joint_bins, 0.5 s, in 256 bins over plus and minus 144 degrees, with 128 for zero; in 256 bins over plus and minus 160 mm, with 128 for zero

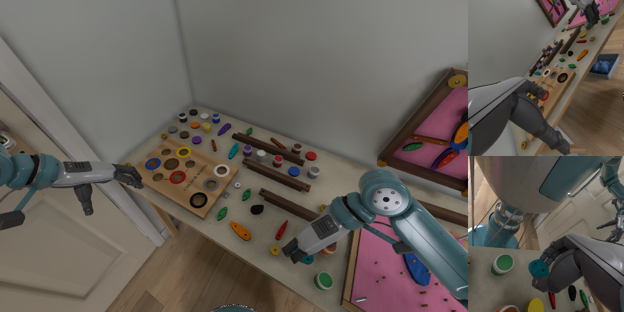R joints 17 41 -22 130 78 -94 -57, 296 -165 65, 1 0 -100, -31 95 0, 35, tips 15 20 125, 24 70 125, 6 70 125. L joints 42 86 -45 128 87 -46 -12, 399 289 140, 0 0 -100, -64 77 0, 96, tips 15 12 123, 23 -106 124, 6 -106 125. Torso joints 262. Base. Head 0 49. Camera 165 0 554, 66 0 -75, 0 -100 0

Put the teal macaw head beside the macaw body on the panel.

109 135 155 133 131 136 140 54 128 128 128 128 127 127 128 127 128 128 128 128 128 128 128 128 255 128 128 128 128 128 128 128 128 128 127 128 128 128 128 128
